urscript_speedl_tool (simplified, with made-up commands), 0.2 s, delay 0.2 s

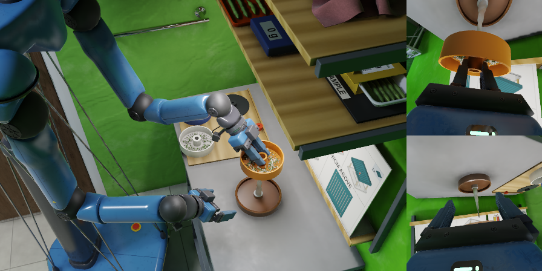R 8 1123 735, 58 66 49, -65 0 76, 94. L 143 1031 844, 60 74 -31, 46 0 89, 30. Base. Camera 1258, -3 74 67, 100 4 0

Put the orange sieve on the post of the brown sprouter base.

right: speedl(in_tool([0.000, 0.000, 0.000, 0.00, 0.00, 0.00]), a=5)
right: rq_move(0)
left: speedl(in_tool([0.001, -0.001, 0.005, 0.00, 0.00, 0.00]), a=5)
left: rq_move(254)
set_base([0.000, 0.000, 0.00])
